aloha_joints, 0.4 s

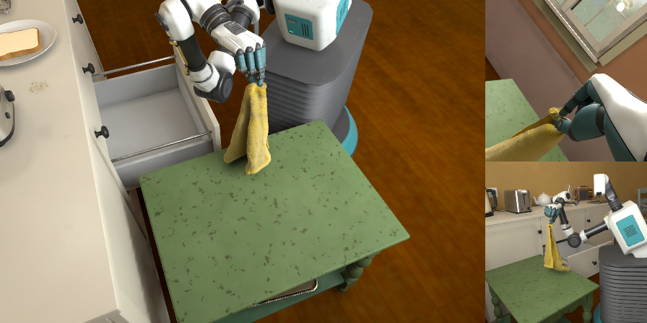R joints 85 -5 107 -119 111 152, 538 40 868, 24 41 -88, 14 88 45, 0, tips 16 35 125, 16 53 126, 7 44 68, -10 41 61, -21 40 55. Torso joints 20. Camera 1096 311 1383, -53 -29 -80, -48 88 0
[1.484, -0.079, 1.874, -2.080, 1.934, 2.659, 0.00, 0.016, 0.035, 0.125, 0.016, 0.053, 0.126, 0.007, 0.044, 0.068, -0.010, 0.041, 0.061, -0.021, 0.040, 0.055, 0.020]

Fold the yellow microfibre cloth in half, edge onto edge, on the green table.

[1.484, -0.087, 1.843, -2.150, 1.946, 2.633, 0.00, 0.015, 0.043, 0.123, 0.018, 0.045, 0.123, 0.007, 0.044, 0.068, -0.010, 0.041, 0.061, -0.021, 0.040, 0.055, 0.020]
